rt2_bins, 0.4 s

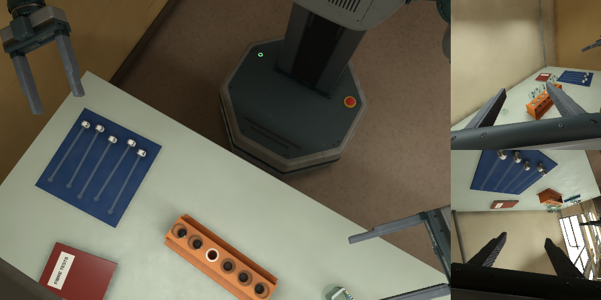R 604 -345 211, 63 74 -24, -64 67 38, 92. L 594 307 255, 70 -68 -20, -70 -71 -4, 96. Camera 714 103 983, -24 -14 -96, -51 86 0

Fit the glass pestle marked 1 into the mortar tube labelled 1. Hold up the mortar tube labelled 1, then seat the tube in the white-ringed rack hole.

0 123 152 95 95 145 92 112 153 88 112 157 145 82 100
